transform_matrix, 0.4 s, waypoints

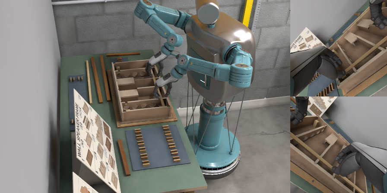R 429 -29 106, 0 0 -100, 95 -30 0, 21, tips 15 29 124, 21 65 125, 4 65 125. L 486 155 107, 0 -1 -100, -96 29 0, 22, tips 15 -28 125, 21 -65 125, 4 -65 125. Base. Camera 1235 1379 1197, -37 -70 -61, -89 46 1
right matrix: 0.297 0.955 0.005 0.429 0.955 -0.297 0.001 -0.029 0.003 0.004 -1.000 0.106; gripper: 0.021; thumb: 0.015 0.029 0.124; index: 0.021 0.065 0.125; middle: 0.004 0.065 0.125
left matrix: -0.294 -0.956 0.000 0.486 -0.956 0.294 -0.005 0.155 0.005 -0.002 -1.000 0.107; gripper: 0.022; thumb: 0.015 -0.028 0.125; index: 0.021 -0.065 0.125; middle: 0.004 -0.065 0.125
base: 0.000 0.000 0.000

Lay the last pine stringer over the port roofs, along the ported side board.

right matrix: 0.297 0.955 0.005 0.429 0.955 -0.297 0.001 -0.028 0.003 0.004 -1.000 0.107; gripper: 0.022; thumb: 0.015 0.028 0.124
left matrix: -0.294 -0.956 -0.001 0.486 -0.956 0.294 -0.006 0.155 0.006 -0.001 -1.000 0.108
base: 0.004 0.000 -0.010
